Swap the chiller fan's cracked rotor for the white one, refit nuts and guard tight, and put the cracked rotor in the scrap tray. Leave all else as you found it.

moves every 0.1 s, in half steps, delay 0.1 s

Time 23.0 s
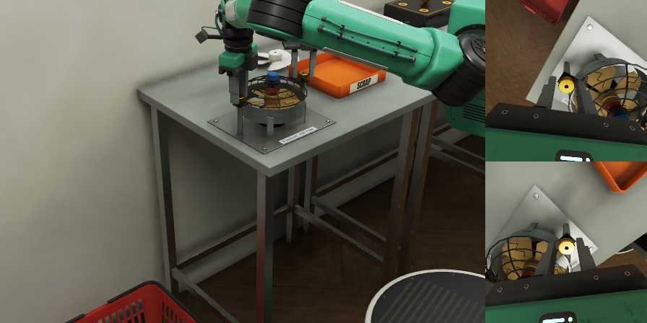C531 R538671648500600500599500488034e606606710 L495672611500600500564500577033e516586525

R502498500500614500500 L504498501500614500500e497506505
R502498500500614500500 L502498500500614500500
R504498499500614500500 L502496500500614500500
R504498501500614500500e499480494 L504498499500614500500e501498504
R504498501500614500500 L504498501500614500500
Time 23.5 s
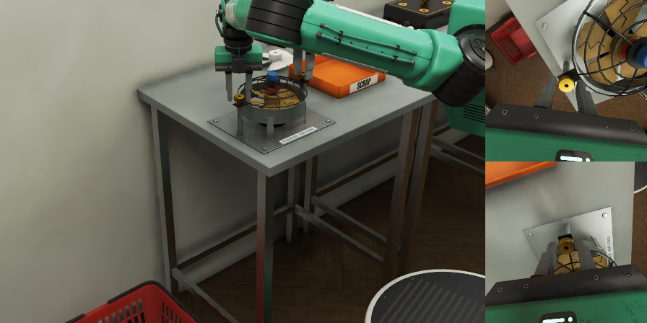C531 R538671648500600500540500408034e607602709 L495672611500600500599500483033e516587525

R502496502500614500500 L502498502500614500500
R502498502502614500500 L502498500500614500500e499502504
R502498500502614500500 L502498500502614500500e501494506
R504498499500614500500 L504496499502614500500
R504498499500606500500 L504498499500606502500e498504502
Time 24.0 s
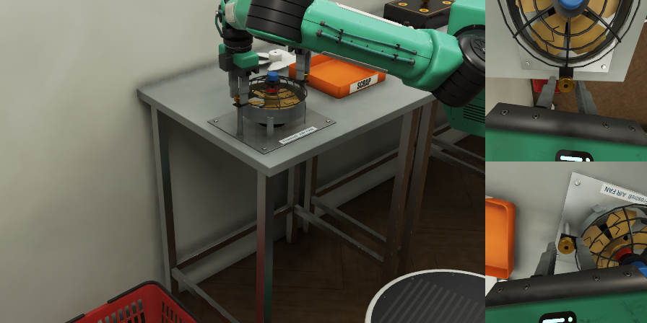C531 R538671648500600500440500420034e607596707 L495671611501600500535500406033e516587525

R504500499500568500500 L502498500500568502500
R502498500 L502498502500526500500
R502496502500504500500
R502498500500500500467 L502498500500500500467
hold
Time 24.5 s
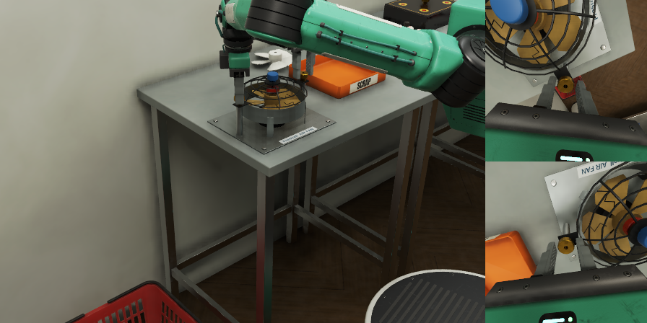C531 R538671648500600500419500441027e607595706 L495672611500600500505500400029e516588525

R504498499
hold
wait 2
R504498499500454500500 L504496497500452500500
R504498499500406500500 L504496497498406500500
R504498499500386500500 L504498499498386500500
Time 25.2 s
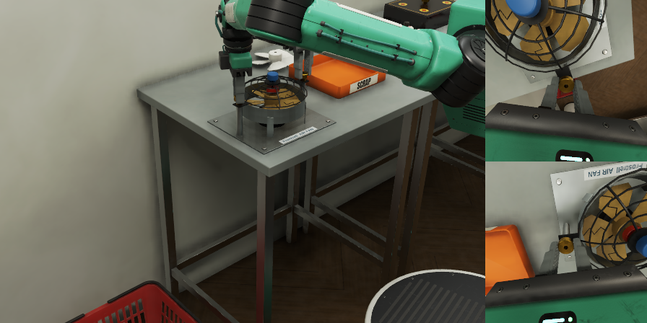C531 R537671648500600500442500418025e607597707 L495672611500600501537500407024e516586525

R504498499500386500500e497520505 L504498499498386500500
R504498501498386500500 L504498499498386500500
R504498501498386500500 L504498499498386500500
R504498501498386500500 L504498499498386498500
R504498501498386500500 L504498499498386498500
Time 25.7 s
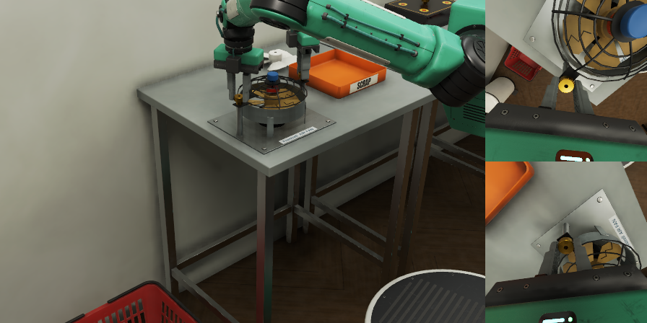C531 R537671648500600500542500409025e606602709 L495672611500600501599500486024e519579529

R504498501498386500500 L504498499498386500500
R504498501500386500500e498516502 L504498499498384500500e502492512
R505498503500386500500 L502498500500384500500e497502507
R503498504500386500500 L502498500500386500500e499498508
R503498504500386500500 L502498500500386500500e499502506
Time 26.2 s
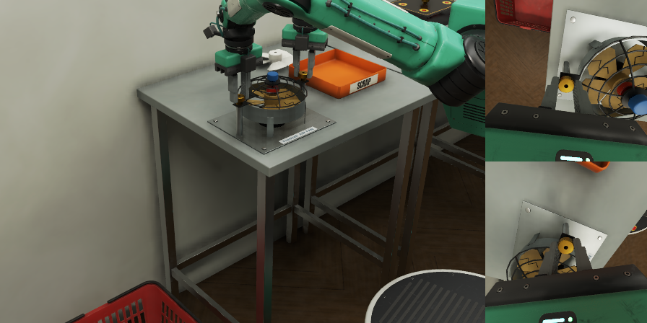C531 R538671648500600500600500491025e606606710 L495671611500600500562500579024e520575531

R503498504500386500500 L502498500500386500500e499502504
R503498504500386500500 L502498500500386500500e496506503
R503498504500386500500 L502498500498386500500e497504505
R501498504500386500500 L502498498498386500500e496508503
R501498504500386500500 L502498498498386500500e499502506
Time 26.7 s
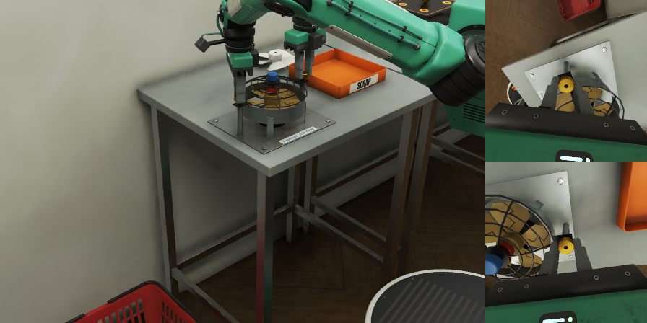C531 R538671648500600500558500582025e606610711 L495671611500600500463499593024e520575531

R500498502500386500500 L502498498498386500500e497504505
R500498502500386500500 L502498498498386498500
R500498502500386500500 L502498498500386498500
R500498502498394502500 L504498497498394500500
R500498502498432502500 L504498497498432500500
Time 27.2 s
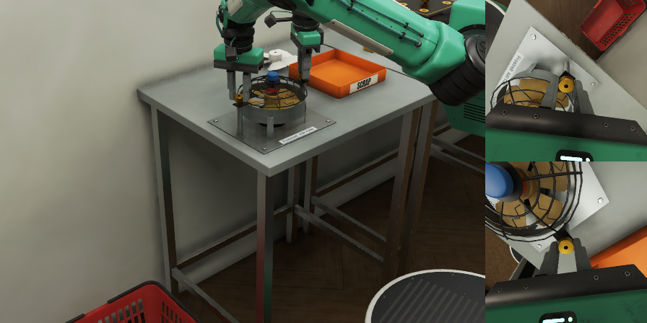C531 R538671648500600500460500592025e606613711 L495671611500600501401500517024e522571533

R500498500500474500510 L504498497498474500510
R500498500500496500508 L504498497498496500509
hold
hold
R504498501
